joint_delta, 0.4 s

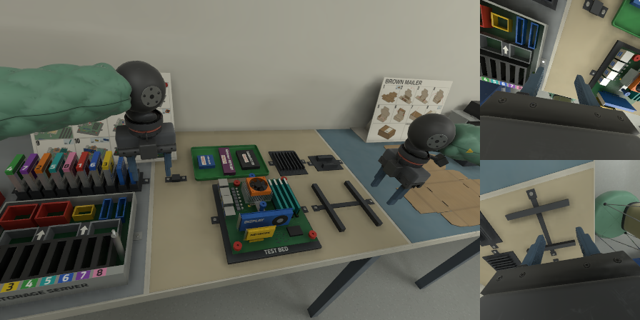R joints 86 74 -85 134 -90 91 -30, 542 -335 934, 0 0 -100, -100 0 0, 60. L joints 110 63 -107 123 98 -86 -115, 633 301 982, 0 0 -100, 11 -99 0, 60. Torso joints 591. Base. Camera 208 247 1380, 72 -27 -64, -23 -96 14

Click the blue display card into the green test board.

R497517502495499501479500 B500500500
